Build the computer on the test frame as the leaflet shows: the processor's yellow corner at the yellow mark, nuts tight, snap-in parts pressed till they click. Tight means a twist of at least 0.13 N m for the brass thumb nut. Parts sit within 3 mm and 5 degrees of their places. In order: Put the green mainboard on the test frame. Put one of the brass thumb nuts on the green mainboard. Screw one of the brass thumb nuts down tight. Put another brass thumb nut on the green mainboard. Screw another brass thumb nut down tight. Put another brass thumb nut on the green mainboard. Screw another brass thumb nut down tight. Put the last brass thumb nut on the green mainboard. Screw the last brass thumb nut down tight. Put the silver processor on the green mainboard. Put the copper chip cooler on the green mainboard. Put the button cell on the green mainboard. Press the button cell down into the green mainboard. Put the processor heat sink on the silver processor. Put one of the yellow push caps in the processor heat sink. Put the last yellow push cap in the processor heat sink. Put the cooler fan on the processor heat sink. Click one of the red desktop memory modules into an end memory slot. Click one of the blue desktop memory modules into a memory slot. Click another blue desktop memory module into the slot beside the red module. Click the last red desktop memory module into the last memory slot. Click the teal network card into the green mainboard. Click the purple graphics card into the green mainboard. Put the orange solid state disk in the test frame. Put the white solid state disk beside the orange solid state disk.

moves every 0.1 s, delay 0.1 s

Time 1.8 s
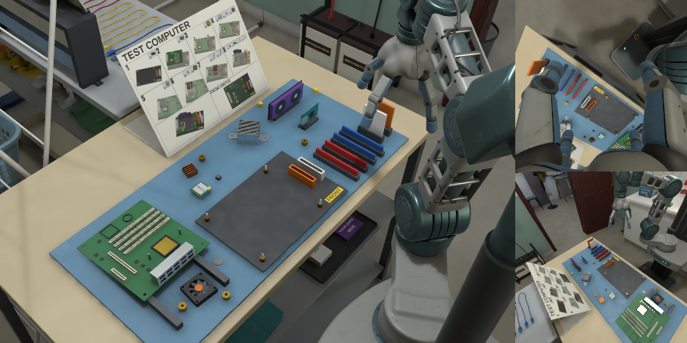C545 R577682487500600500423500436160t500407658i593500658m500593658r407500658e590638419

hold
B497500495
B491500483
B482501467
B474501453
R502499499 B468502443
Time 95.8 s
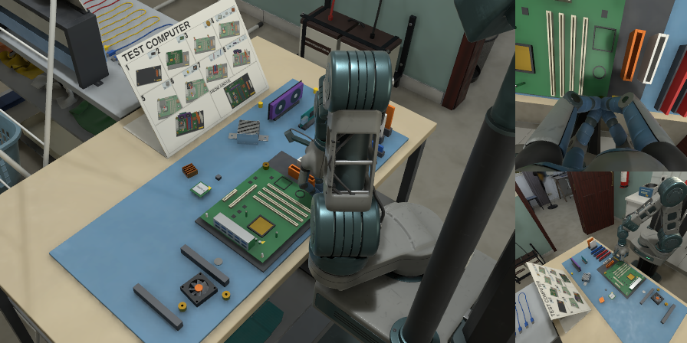C545 R543747483500600500595500531003t500489656i509500656m500511656r491500656e542629434

R500500500500440500500i499500499m500499499r501500499e505504496
R500500501500440500500
R500500500500439500500
R500501500500439500500
R500501500500440500500r503500499e497498502
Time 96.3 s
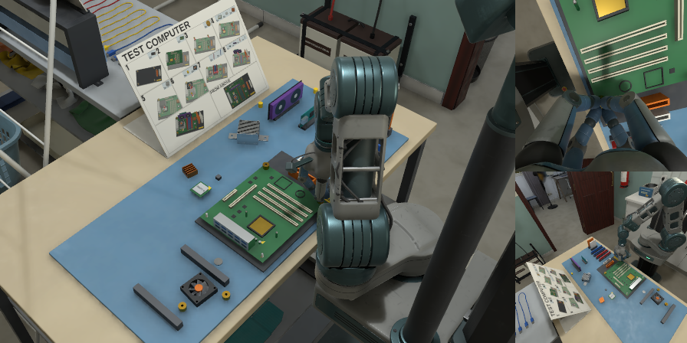C545 R543747482500600500513500599007t500487656i511500656m500513657r489500657e544630432

R500500500500440500500i497500499
R499500501500440500500m500497499
R500500500500439500500
R501500499500439500500t500502500
R500501500500440500500e498499502
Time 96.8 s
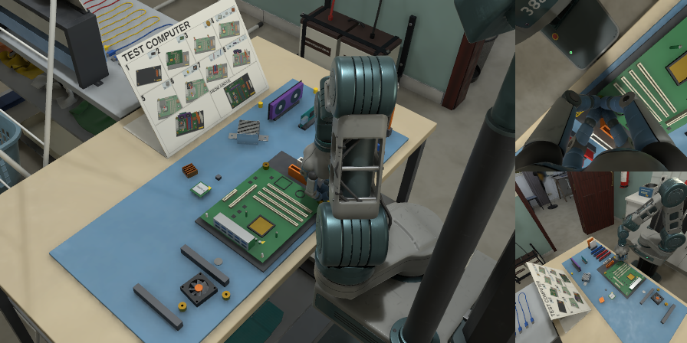C545 R543747482500600500416500555007t500487656i511500656m500513657r490500657e544630432

R500500500500440500500
R500500501500439499500
R500500500500439500500m500496498e499500501
R500500500500440500500
R500501501500440500500
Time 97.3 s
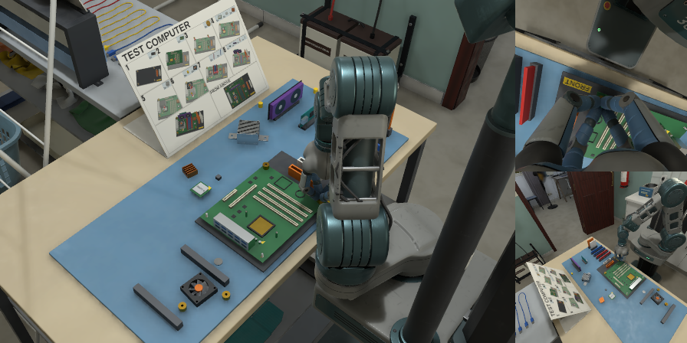C545 R543747482500600500414500448007t500487657i511500657m500513657r489500657e544630433

R500501499500443500500t500502499
R501505499501464500500
R500510500501491500500i496500498
R500509500500523500500
R500506500500548500500t500507497i489500495m500489495r510500495
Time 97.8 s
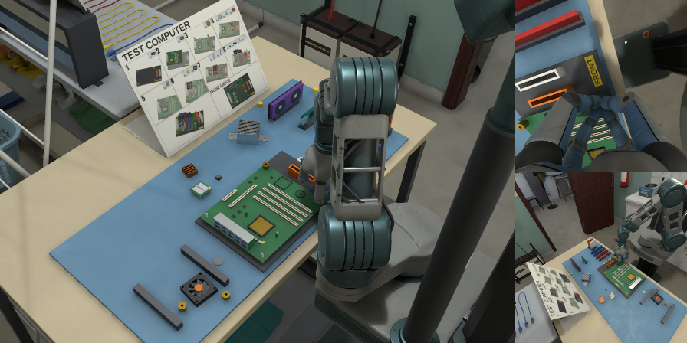C545 R543749482500600500472500404006t500487657i511500656m500513657r490500657e544631433

R500506501500560500500t500518490i474500483m500473483r526500483
R500506500500562500500t500527482i461500469m500461469r538500469
R500506500499562500500t500526481i461500467m500461467r539500467
R500506500499562500500m500462468
R500506500499562500500t500525482i461500467e500501506
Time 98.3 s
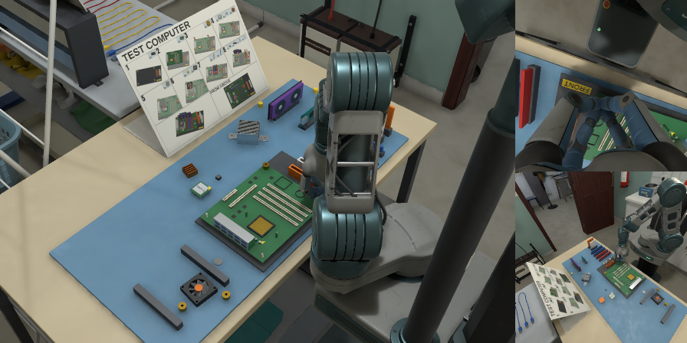C545 R543749482500600500404500472000t500491655i509500656m500509656r491500656e542629435

R500506500500562500500e501502504
R500506500500561500500e500501505
R499506500499562500500
R500506500499562500500
R500506500500562500500
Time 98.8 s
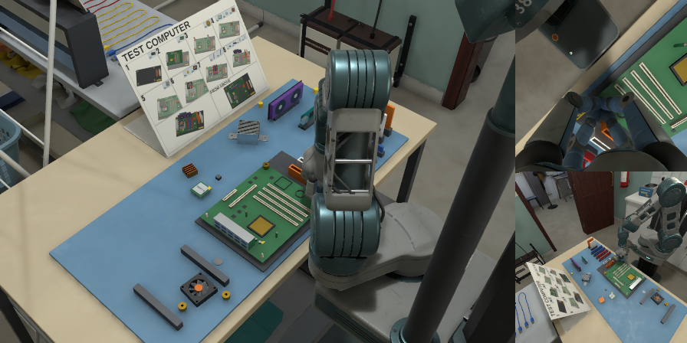C545 R543749482500600500433500574000t500491655i509500656m500509656r491500656e542629436

R500506500500562500500
R500506500500561501500e501503504
R500506500500561501500e502503503
R500506500500562500500e501502505
R499506501499562500500e501502505
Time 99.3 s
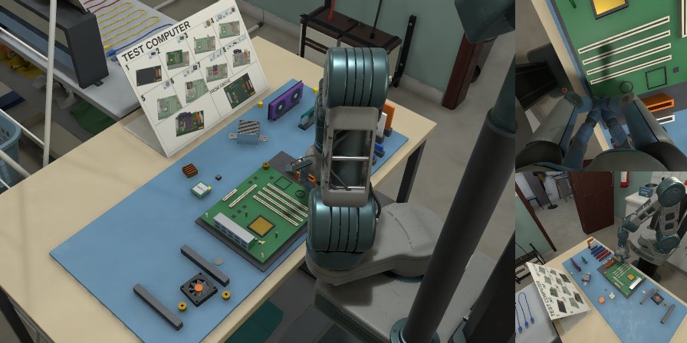C545 R543749482500600500537500593000t500491655i509500656m500509656r491500656e541629436

R500506500500562500500
R500506500500562500500
R500506500500562500500e501502504
R500506500500562500500e501502503
R500506500501562500500e500501505
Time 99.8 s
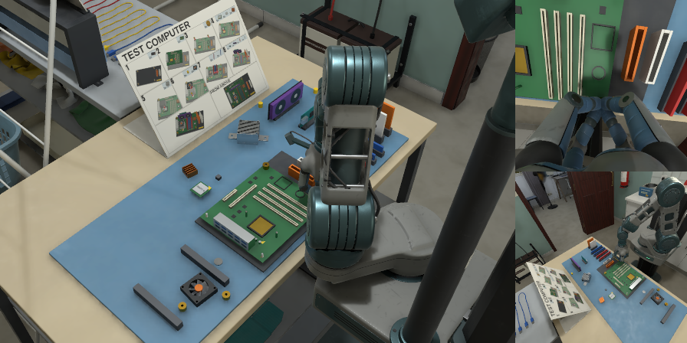C545 R543749482500600499600500507000t500491655i509500656m500509656r491500656e541628436

R500506500500562500500e501502504
R500506500500561500500e500502504
R500506500500561500500e499501506
R500506500500558500500e499500506
R500506500500537500500
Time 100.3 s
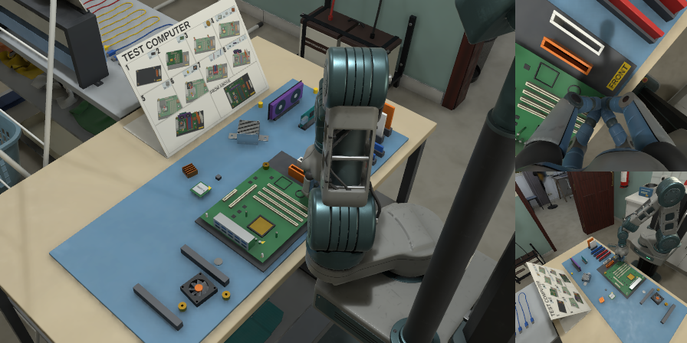C545 R543749482500600500550500413000t500491655i509500656m500509656r491500656e541628436

R500506500500515500500
hold
hold
R500499500
R500493500499496499500
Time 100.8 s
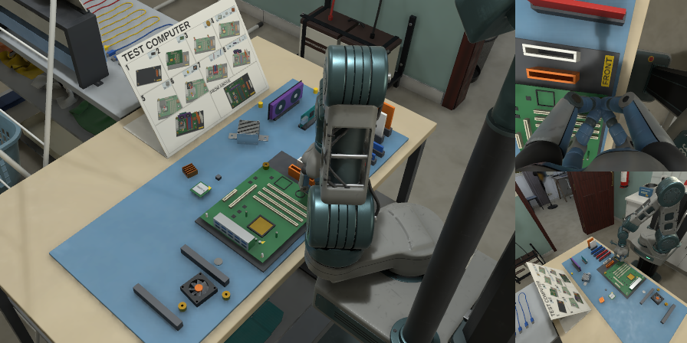C545 R543749482500600500519500402000t500491655i509500656m500509656r491500656e541628437

R500493500500475500500
R500494500501453500500
R500499500500442500500
R499500501500440500500
R500500500500440500500e504503497
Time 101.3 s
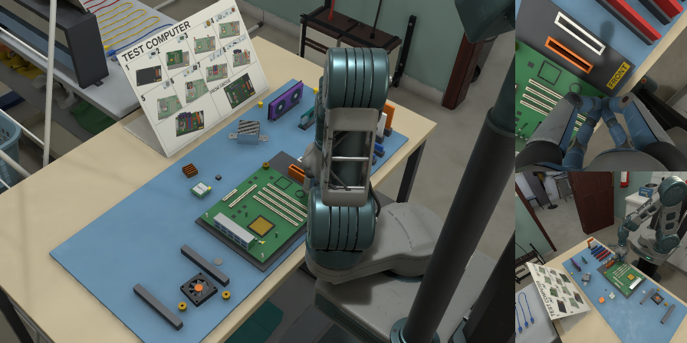C545 R543747482500600500569500428000t500491655i508500656m500509656r492500656e541628435

R501500500500439500500
R500501500500439500500
R500501501500440500500t500523484i464500471m500465472r536500471
R500501500500439500500t500517489i471500479m500472480r529500479
R500500499500439500500t500512492i479500486m500480486r521500486e504504496
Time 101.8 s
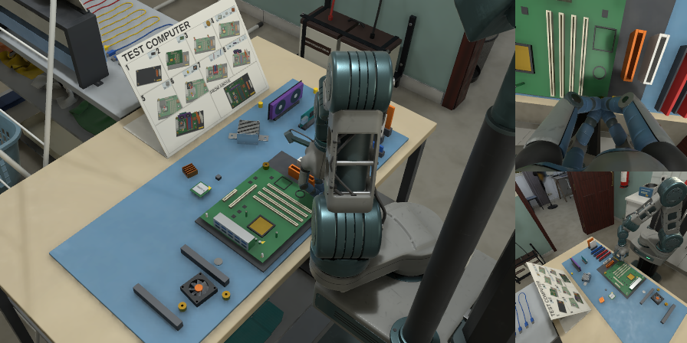C545 R543747483500600500595500531000t500491655i508500656m500509656r492500656e543629434

R500500500500440500500t500506496i488500492m500488492r513500492
R500500500500440500500t500500499i497500498m500498498r503500498
R500501501500439500500t500499500i499500499m500500499r501500499
R500500501500439500500e498499502
R500500500500439500500i498500499
